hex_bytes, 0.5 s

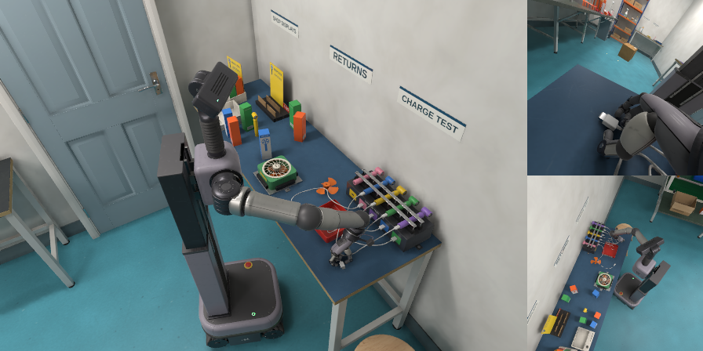R 200 1262 794, 8 93 -35, -97 0 -24, 17, tips 14 19 90, 14 60 91, 5 36 62, -8 34 55. Base. Camera 1260, -6 69 73, 100 9 0

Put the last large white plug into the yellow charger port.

8038067E9800800800E2E8028427FD8087A97FC800800800800800800800800800
